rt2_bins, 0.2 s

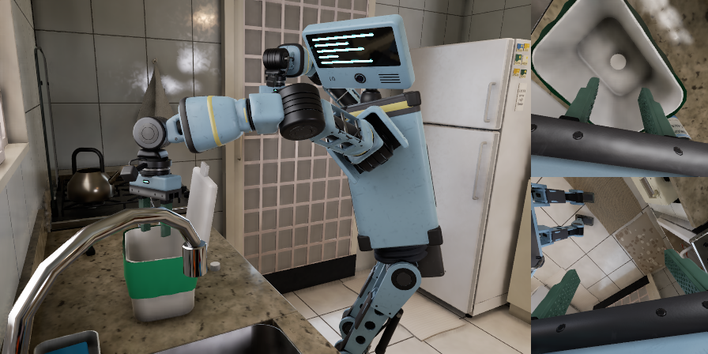R 360 65 1280, 0 0 -100, 93 36 0, 110. L 449 656 1087, 0 7 -100, 97 -23 -2, 52. Camera -20 1321 1388, 30 -93 -23, -95 -31 2

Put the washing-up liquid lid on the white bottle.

0 128 128 128 128 128 128 0 136 106 143 132 128 130 135
